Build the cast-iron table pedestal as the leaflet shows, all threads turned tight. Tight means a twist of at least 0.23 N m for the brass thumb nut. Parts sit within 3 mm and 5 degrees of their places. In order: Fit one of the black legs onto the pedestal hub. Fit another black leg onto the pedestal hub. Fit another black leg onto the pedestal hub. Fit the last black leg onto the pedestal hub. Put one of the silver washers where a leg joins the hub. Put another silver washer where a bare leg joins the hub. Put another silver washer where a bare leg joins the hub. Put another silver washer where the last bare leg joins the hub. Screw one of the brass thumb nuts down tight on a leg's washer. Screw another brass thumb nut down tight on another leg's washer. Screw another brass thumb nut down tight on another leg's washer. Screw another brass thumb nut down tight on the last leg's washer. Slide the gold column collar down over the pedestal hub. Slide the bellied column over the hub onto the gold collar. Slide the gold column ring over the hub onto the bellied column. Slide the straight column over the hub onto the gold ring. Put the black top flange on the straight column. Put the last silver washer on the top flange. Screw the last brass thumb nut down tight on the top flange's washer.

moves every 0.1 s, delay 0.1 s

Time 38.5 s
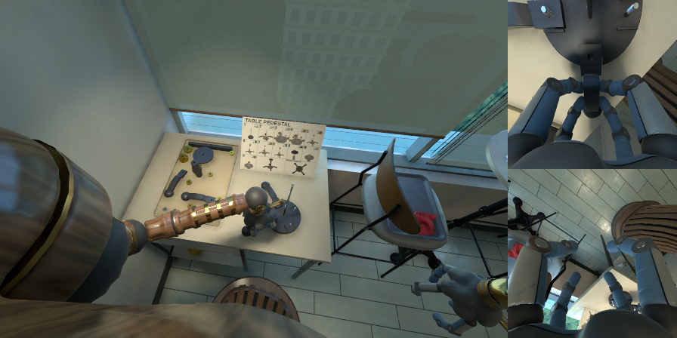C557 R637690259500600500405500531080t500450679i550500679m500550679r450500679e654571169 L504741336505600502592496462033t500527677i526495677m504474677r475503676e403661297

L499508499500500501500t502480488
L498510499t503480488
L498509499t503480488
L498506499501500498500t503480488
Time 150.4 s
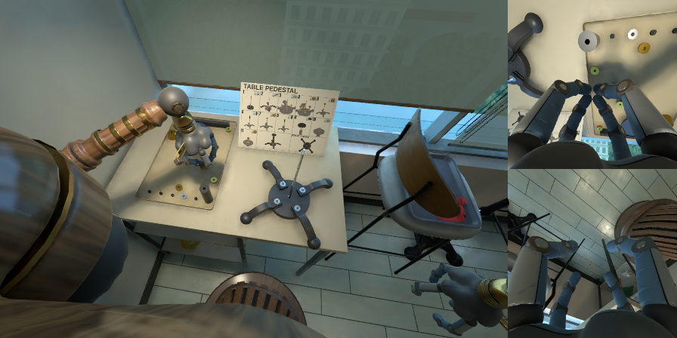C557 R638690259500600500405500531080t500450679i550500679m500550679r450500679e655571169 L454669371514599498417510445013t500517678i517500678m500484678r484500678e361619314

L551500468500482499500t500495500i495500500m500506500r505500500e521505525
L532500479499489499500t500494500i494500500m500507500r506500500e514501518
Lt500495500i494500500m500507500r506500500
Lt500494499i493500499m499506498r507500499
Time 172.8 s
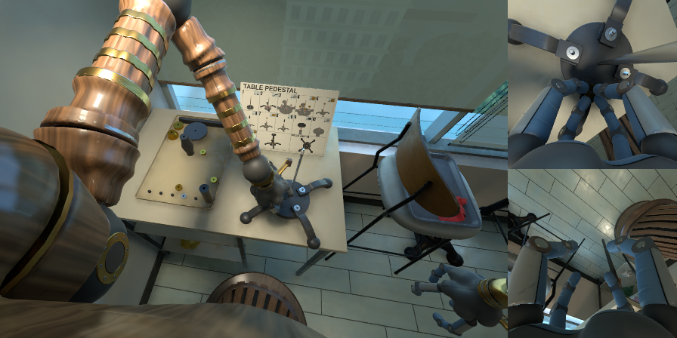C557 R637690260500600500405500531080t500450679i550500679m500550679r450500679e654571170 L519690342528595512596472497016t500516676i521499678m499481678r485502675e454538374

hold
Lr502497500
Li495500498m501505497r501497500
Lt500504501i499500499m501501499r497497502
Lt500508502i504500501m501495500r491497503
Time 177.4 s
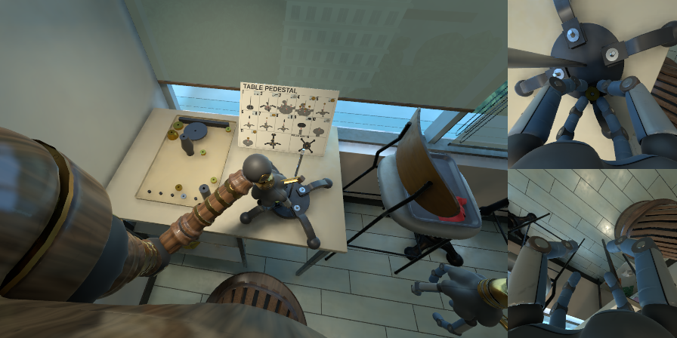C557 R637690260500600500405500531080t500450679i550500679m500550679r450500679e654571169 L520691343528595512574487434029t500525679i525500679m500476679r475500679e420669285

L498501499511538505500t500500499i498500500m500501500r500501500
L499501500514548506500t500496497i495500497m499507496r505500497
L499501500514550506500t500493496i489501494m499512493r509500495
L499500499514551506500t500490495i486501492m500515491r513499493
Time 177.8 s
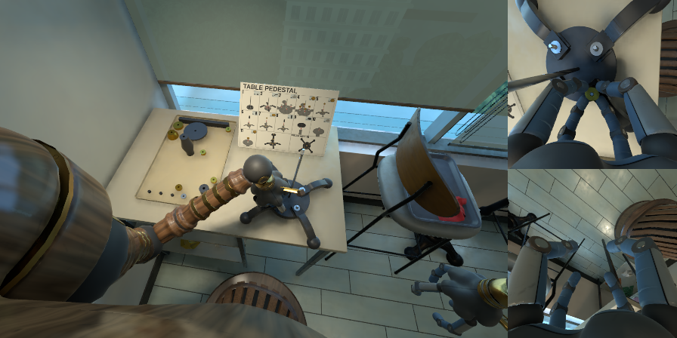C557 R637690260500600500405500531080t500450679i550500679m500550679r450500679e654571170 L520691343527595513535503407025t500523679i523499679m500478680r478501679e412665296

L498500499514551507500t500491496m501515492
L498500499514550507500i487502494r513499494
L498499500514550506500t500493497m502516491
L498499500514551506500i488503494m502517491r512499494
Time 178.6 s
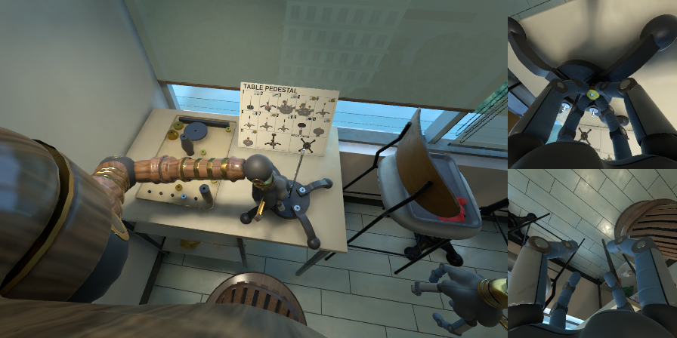C557 R637690260500600500405500531080t500450679i550500679m500550679r450500679e654571169 L520691343527595513409530470022t500521678i521499677m500479679r479501678e397631339

L499501499514551507500
L498502500514551506500
L498502500514550506500i491501496e517444535
L498502500515550507500
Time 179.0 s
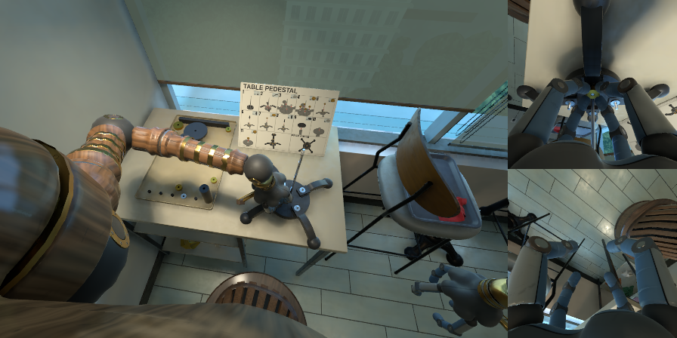C557 R637690259500600500405500531080t500450679i550500679m500550679r450500679e654571169 L520691343527595512413519546022t500521678i519500676m500480679r479500678e400609356

L499502500515550507500
L499502501514550507500i492499497m503513493r509500495
L499503501514551507500
L499503501514551507500t500490495i492498497r505500497
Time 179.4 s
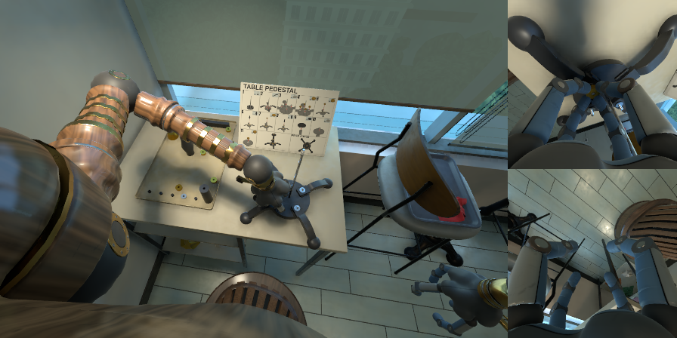C557 R637690260500600500405500531080t500450679i550500679m500550679r450500679e654571169 L520691343527595513469496595021t500522679i519502676m500481678r483499676e411584369

L499503501514550507500
L499503501514550507500i490498496r504500498
L499504501514550507500e550453506
L499504502515550507500t500497498i488499494m500511495r507500497e554455502
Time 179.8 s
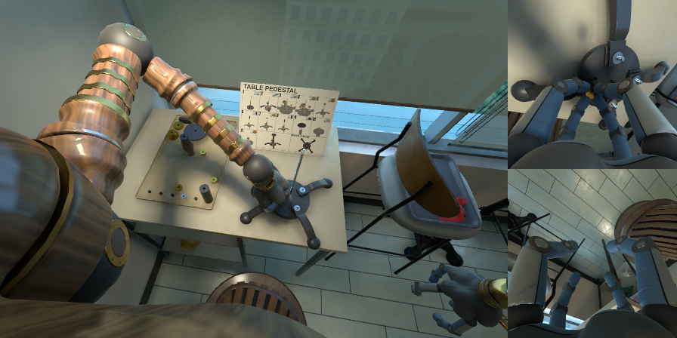C557 R637690260500600500405500531080t500450679i550500679m500550679r450500679e654571169 L520690342527595512544476587014t500516676i521501678m500482677r484500675e428562376

L499504502515550507500e554460498
L500504502514549507500m500510495r506498498
L500504503514546507500e547473493
L501504503510532505500i486502493e528486496
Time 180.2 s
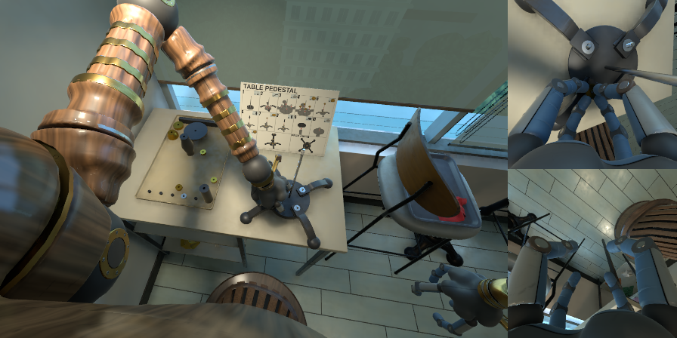C557 R637690260500600500405500531080t500450679i550500679m500550679r450500679e654571170 L519690342528595512592470527014t500516676i522499679m499483677r485503674e448542375

L501504503504513502500t500498499i487502493m501510495
Li489502494m501510495r505496499
L501505502501500500500t500503502i495501498m501505498r500496501
Li495501498r501496501
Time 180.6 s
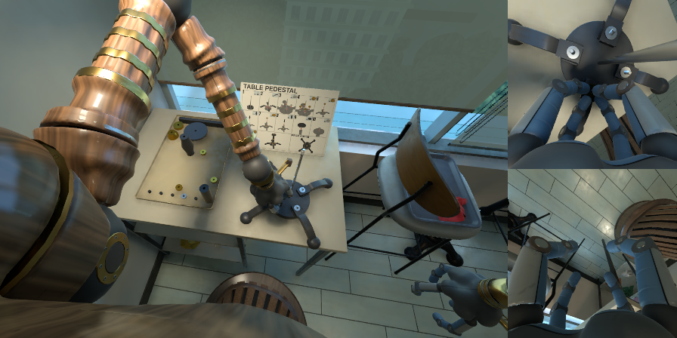C557 R637690260500600500405500531080t500450679i550500679m500550679r450500679e654571170 L519690343527595512596473497012t500514674i519499677m499482677r484504674e454538374

Lt500501501i493501497m502507497r502496500
hold
Lt500503501i498501499m501502498r498496502
Lt500508502i504501501m501495500r492496504
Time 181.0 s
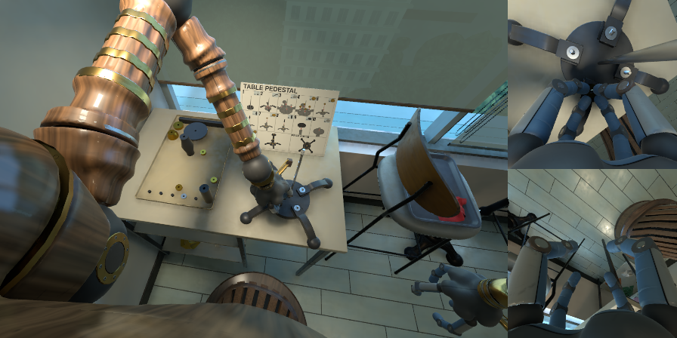C557 R637690260500600500405500531080t500450679i550500679m500550679r450500679e654571170 L519690343527595512596473497014t500516676i519499677m499482678r484504674e455538374

Lt500511503i507501502m501492501r489496505
Li508502503m502492502r487497506
Li508502502m502493501r486497506
L498503501499494500500t500501500i503501501m501497501r484496508
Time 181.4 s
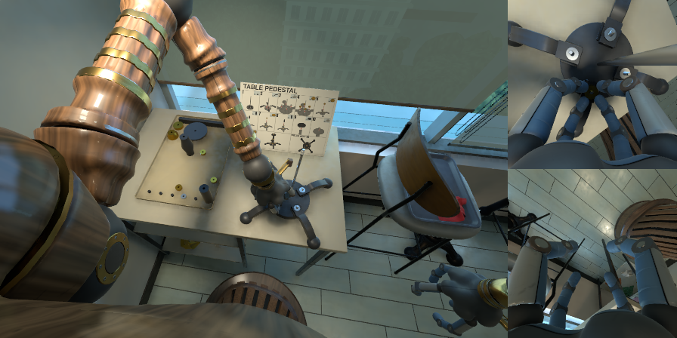C557 R637690260500600500405500531080t500450679i550500679m500550679r450500679e654571169 L520690343527595512596473497032t500526679i525500679m500475678r483502674e455538374

L497497499493475497500m499500500r492498503
L496491498489458494500i499500500m499501500r501500500
L496493498487452493500m500501500
L498498499486451493500r504501498
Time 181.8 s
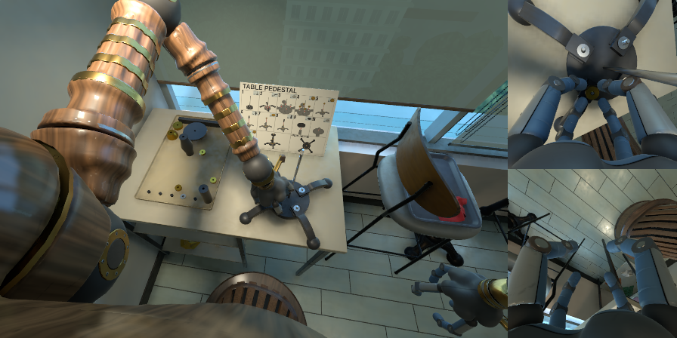C557 R637690259500600500405500531080t500450679i550500679m500550679r450500679e653571169 L519689342527596512590471533035t500527679i528501679m500472679r469499680e444544375

L500500500486451493500r502501499
L500500500486451493500
L499500499487451493500
L499500499487451493500
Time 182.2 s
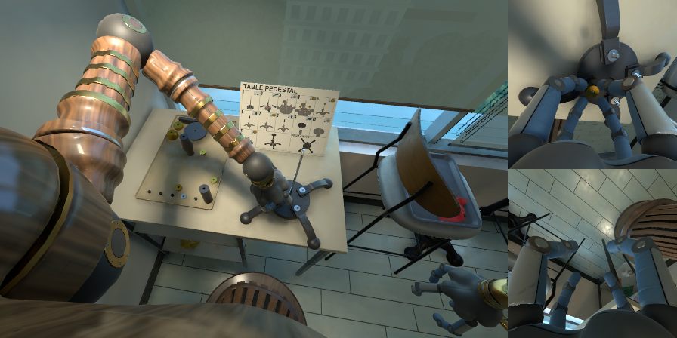C557 R637690259500600500405500531080t500450679i550500679m500550679r450500679e654571169 L519689342527596512538478590035t500527679i527501679m500473679r472500679e424563375

L499500499486451493500
L499500499486451494500
L499500499487452494500
L499500499487452493500
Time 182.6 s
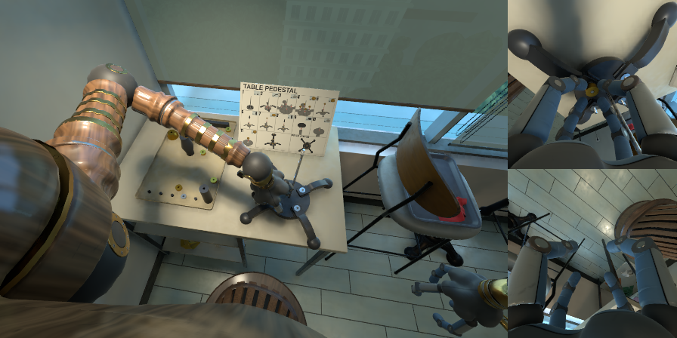C557 R637690259500600500405500531080t500450679i550500679m500550679r450500679e654571169 L519689342527596512463499593035t500527679i527501679m500473679r472500679e408587367

L499500499487451493500e480552472
L499500499487451494500
L499500499487451494500
L499500499487451493500
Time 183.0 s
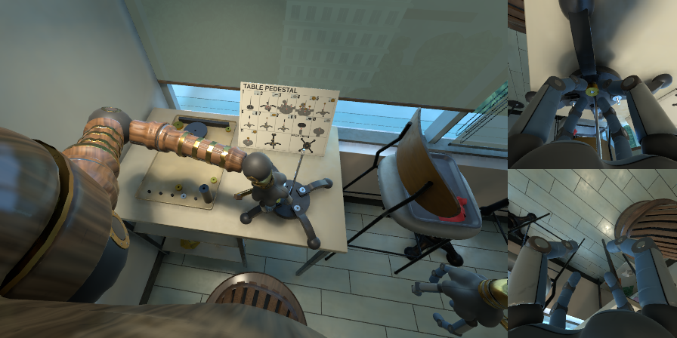C557 R637690259500600500405500531080t500450679i550500679m500550679r450500679e654571169 L519688342527596512411520541035t500527679i527501679m500473679r472500679e399610355

L499500500487451493500
L499500499486451493500
L499500499486451494500
L499500499487451494500
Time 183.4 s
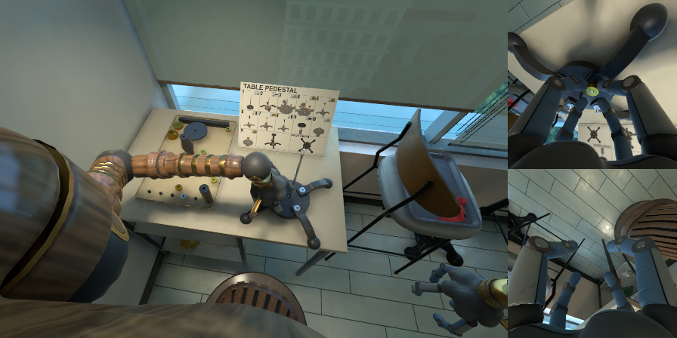C557 R637690259500600500405500531080t500450679i550500679m500550679r450500679e654571169 L519688343528595512412530464035t500527679i527501679m500473679r472500679e396633337

L499500500487451494500e514541456
L500500500487451494500
L499500499487451494500
L499501499487451494500
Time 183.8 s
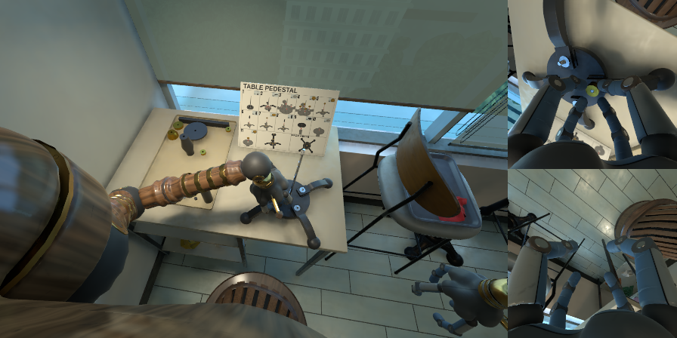C557 R637690259500600500405500531080t500450679i550500679m500550679r450500679e654571169 L519688343527595512465522409035t500527679i527501679m500473679r472500679e402652316

L500504500487451494500
L501506500488458495500
L501504500494476497500
hold
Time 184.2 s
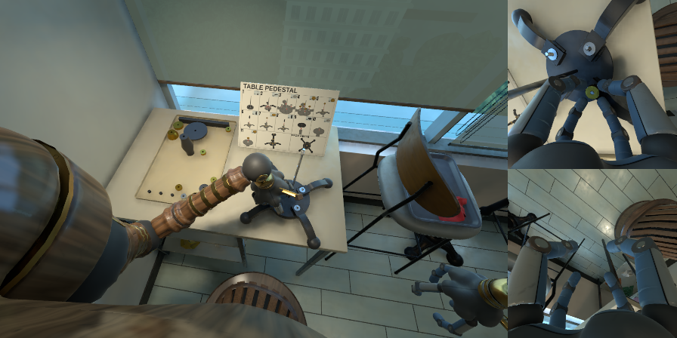C557 R637690260500600500405500531080t500450679i550500679m500550679r450500679e654571169 L520690343528595512535502406035t500527679i527501679m500473679r472500679e413665296

Li501499500
hold
L499500499
Lt500499500i499499500m500502500r502500500
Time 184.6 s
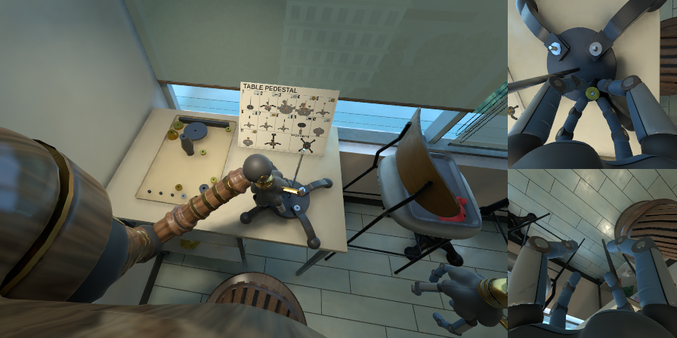C557 R637690260500600500405500531080t500450679i550500679m500550679r450500679e654571169 L520690343527595513541501409035t500527679i526501679m500473679r473500679e414666294

L499501499t500495500i495500500m500506500r505500500
L499502499499501501500t500495500r505500500
L499502499503515502500t500495500i495500500m500506500r506500500
L499501499509534504500t500495500i495500500m500506500r506500500
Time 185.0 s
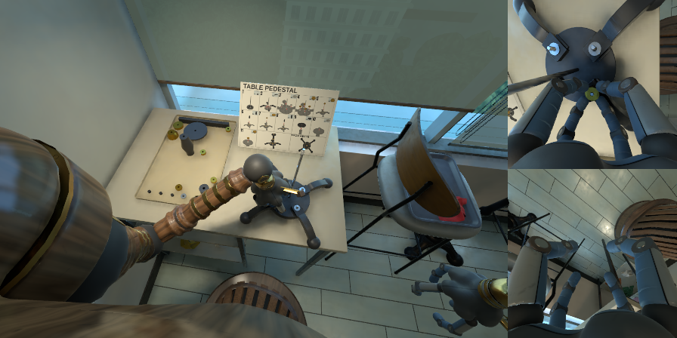C557 R637690260500600500405500531080t500450679i550500679m500550679r450500679e654571169 L520691343527596512538501407026t500523679i523500679m500477679r477500679e414666294

L498500500513545506500t500499500i498500499m500502499r502500499
L498500500514548506500t500497497i493501496m500508495r506499496
L499501500513549506500t500493495i488501493m500513492r511499493
L499500500513549506500t500491495i485501492m501516491r514499492
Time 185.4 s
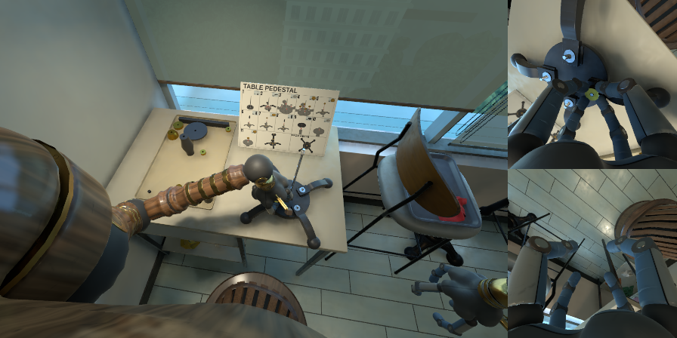C557 R637690260500600500405500531080t500450679i550500679m500550679r450500679e654571169 L520691343527596513472520406023t500521678i522499679m499478680r478501679e405656311

L498500500513549506500i486501493
L498500500513549505500i487501494m502515492r514498493
L498500500514548505500
L498500500514548506500i488502494e497450545
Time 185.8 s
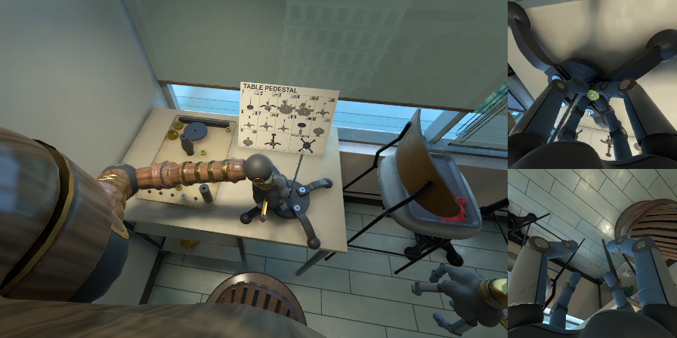C557 R637690260500600500405500531080t500450679i550500679m500550679r450500679e654571169 L520691343527596512415529455022t500520678i520499678m499478679r479501679e398638332

L499500500514549506500
L499500500513549506500
L499500500513548506500i490502495
L499500500514548506500
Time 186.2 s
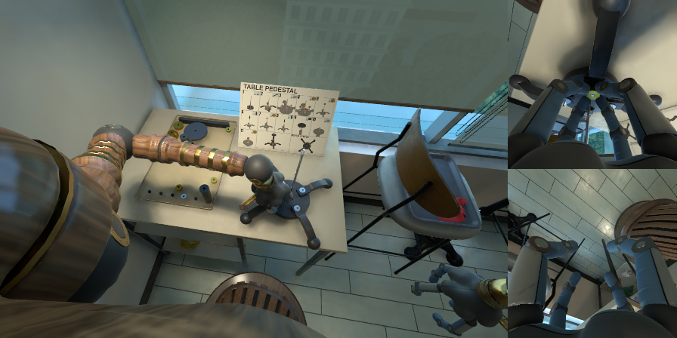C557 R637690259500600500405500531080t500450679i550500679m500550679r450500679e654571169 L520691343526596512407522530022t500521678i519499677m499479679r478501679e399617351

L499500500514549505500i491502497r515497492
L499500500514549505500e522445530
L499501500514548506500
L499502501514548506500
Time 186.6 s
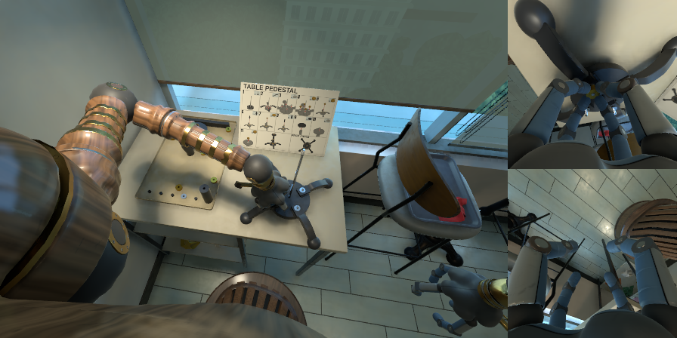C557 R637690259500600500405500531080t500450679i550500679m500550679r450500679e654571169 L520691343527595512451502587022t500521679i519501677m499480678r481500678e406594365

L499502501513549506500t500490495i491499496m503512494r510500495
L499502500513549506500
L499502500514548506500
L499503500514548506500t500493496i492499497m502509496r505500497
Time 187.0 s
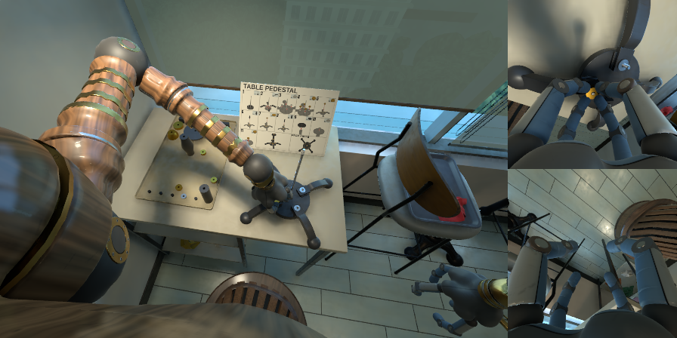C557 R637690259500600500405500531080t500450679i550500679m500550679r450500679e654571169 L520690343527595512523481596020t500520678i520501678m500481678r482500677e420571374

L499503501514548507500t500497498i494499497m502506497r502500499
L499503501514548507500i492499496m500506497r503499498
L500503502509534505500t500501501m500505498r504498499
L500503502504514502500
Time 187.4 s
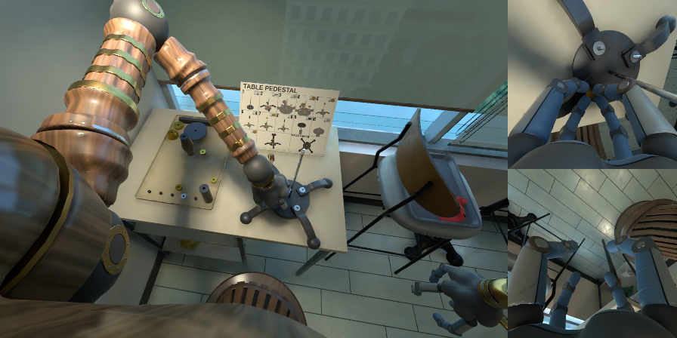C557 R637690260500600500405500531080t500450679i550500679m500550679r450500679e654571169 L520690342527595512580471552015t500516676i522499679m499482677r483503676e438551376

hold
hold
hold
Lt500502501i493502497m502504499r501496500
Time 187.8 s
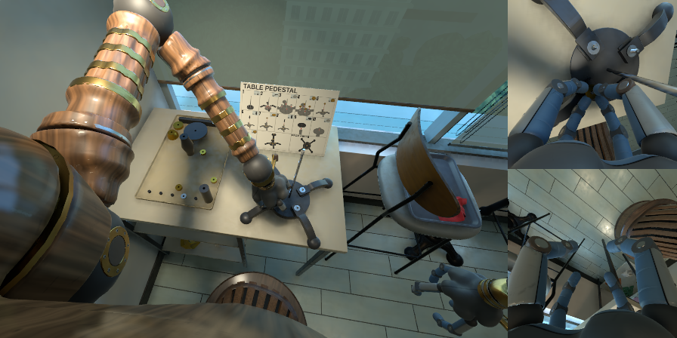C557 R637690260500600500405500531080t500450679i550500679m500550679r450500679e654571169 L520690342527596512583471547015t500516676i522498679m498481677r483504676e442548376

Lt500506502i498502498m502498500r496496501
Lt500509502i503502499m502493501r492496502
Lt500509503i504502500m502492502r491496503
Lt500506501i504502500m502494501r491497503
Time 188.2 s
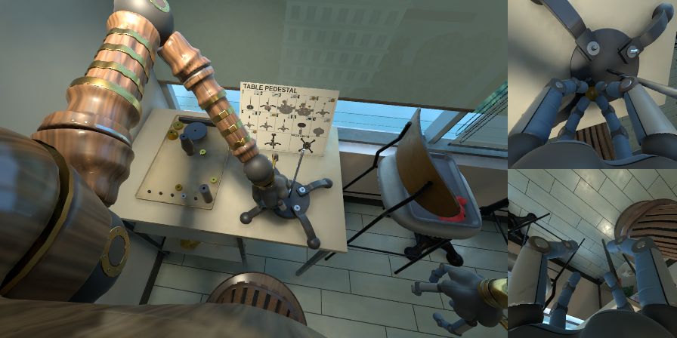C557 R637690259500600500405500531080t500450679i550500679m500550679r450500679e654571169 L520691343527596512583471547027t500523678i524499678m499477678r478502677e442548376

hold
L498497499497489499500i501500500m500499500r499500500
L498494498492473497500t500503501
L498495499490464496500t500501500
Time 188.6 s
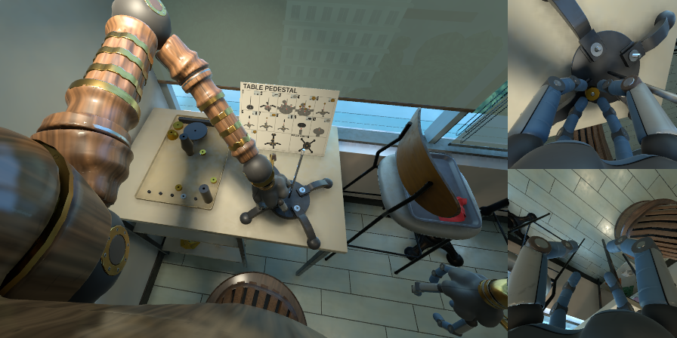C557 R637690259500600500405500531080t500450679i550500679m500550679r450500679e654571169 L519690343527595512576471558034t500527679i527500679m500473679r472500679e440550376

L498498499489462495500t500499500r501500500
L498501499489462495500
L499503500490463495500
L501503500491469499500
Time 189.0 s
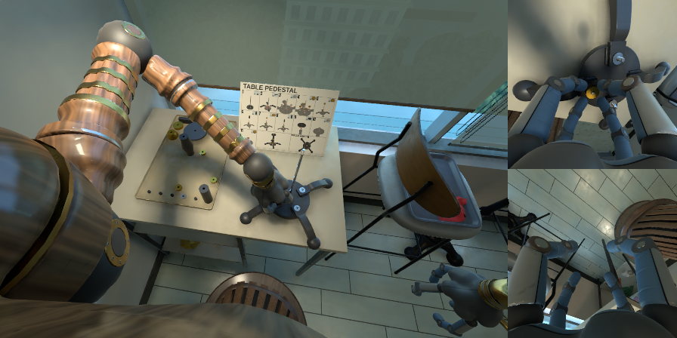C557 R637690259500600500405500531080t500450679i550500679m500550679r450500679e654571169 L519690342527596512529481594034t500527679i527500679m500473679r473500679e425563375

L502502500491477506500
L502501500492485510500
L502501500493490511500
L501500500496494508500
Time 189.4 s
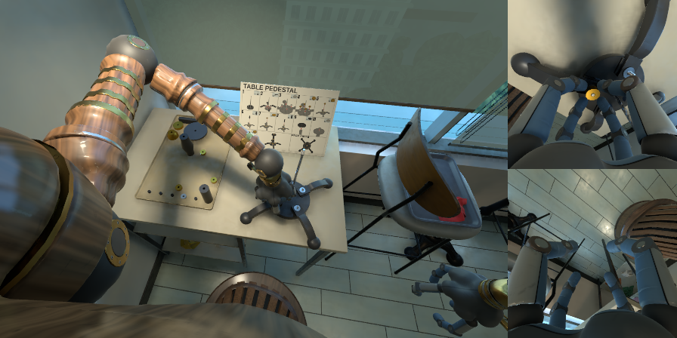C557 R637690259500600500405500531080t500450679i550500679m500550679r450500679e654571169 L520691343514599506498494600033t500526679i527500679m500473679r473500679e426570375

hold
hold
L498499499500500500500
hold
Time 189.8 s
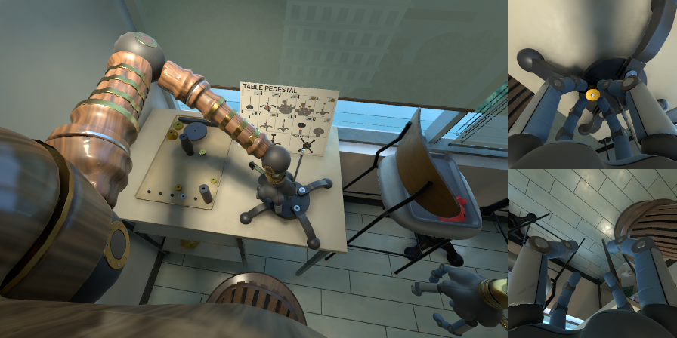C557 R637690259500600500405500531080t500450679i550500679m500550679r450500679e654571169 L520691343509599504494496600033t500526679i527500679m500473679r473500679e430569375

Lt500499500i499500500m500501500r501500500
Lt500495500i495500500m500505500r505500500
L499501499
Lt500495500i495500500m500505500r505500500
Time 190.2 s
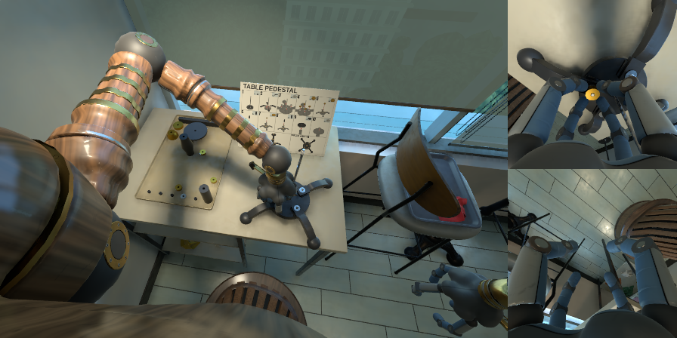C557 R637690259500600500405500531080t500450679i550500679m500550679r450500679e654571169 L520691343509600504494496600028t500523679i524500679m500476679r476500679e431569375

Lt500501500i495500500m500505500r506500500
L498500499501516500500t500501500i499500500m500505500r501500500
L498500499503538501500t500493497i492500496m500508496r509500495e519473503
L499500500504534501500t500484492i480500488m500519488r521499487
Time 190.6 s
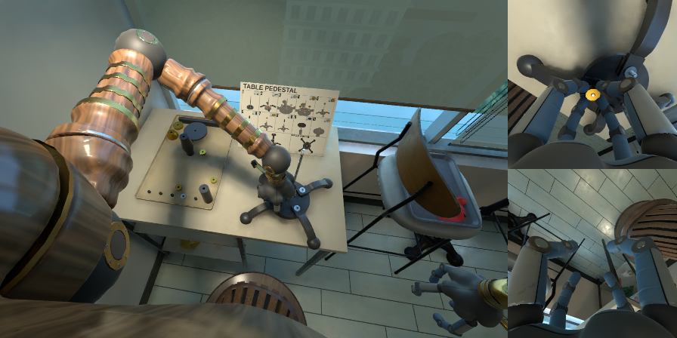C557 R637690259500600500405500531080t500450679i550500679m500550679r450500679e654571169 L520692343509599504512495599024t500523679i522499679m499479680r478501680e432568375

L499500500502515501500t500477487i471501481m501529480r532499479
Lt500478487i470502481m501530480
Li471502481m502529480
hold
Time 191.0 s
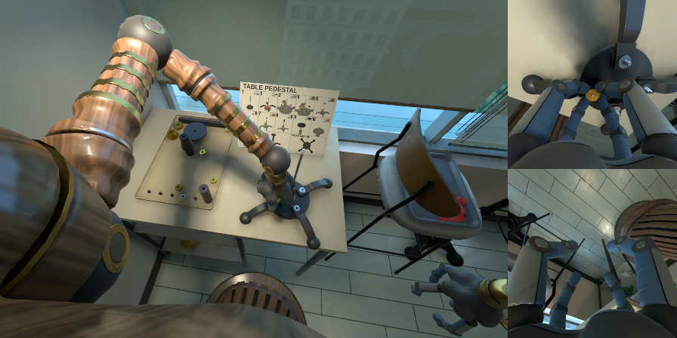C557 R637690259500600500405500531080t500450679i550500679m500550679r450500679e654571169 L520692343509600504534493594020t500521678i519499678m499481678r479501679e436561376

L499498499r531498480
L499498499501507500500m502529481
L499499499502527501500
L499499499503539501500
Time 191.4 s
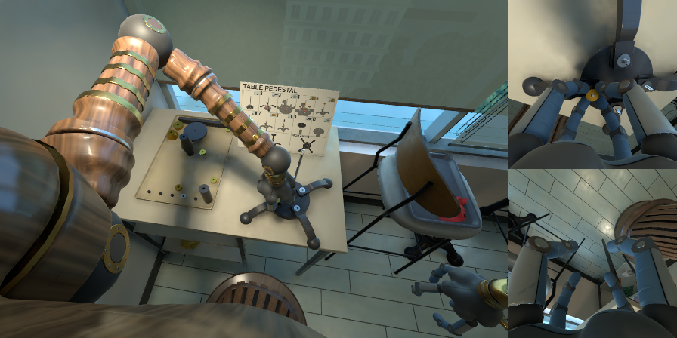C557 R637690259500600500405500531080t500450679i550500679m500550679r450500679e654571168 L520692343509599504543492590020t500521679i519499678m499481678r480501679e437561376

L499498499503526501500
hold
hold
Lt500480488i474503483m503526483r528497482
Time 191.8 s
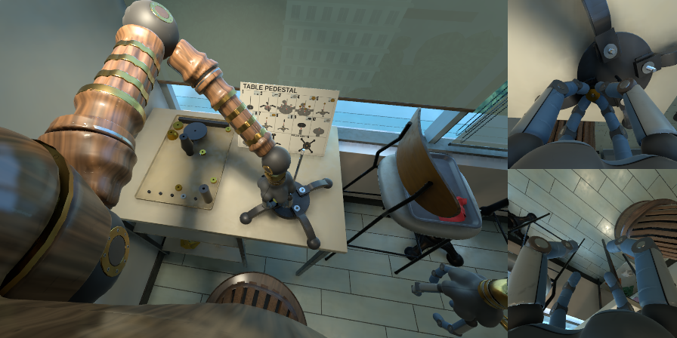C557 R637690259500600500405500531080t500450679i550500679m500550679r450500679e654571169 L520692343509599504569491572020t500521679i519498678m498481678r480502678e442554376

Lt500491495i488502493m502512493r513498493
Lt500501500i500499500m500500501r501500500
Li501500500m500499500r499500500
Lt500501500i501500500m500499500r499500500
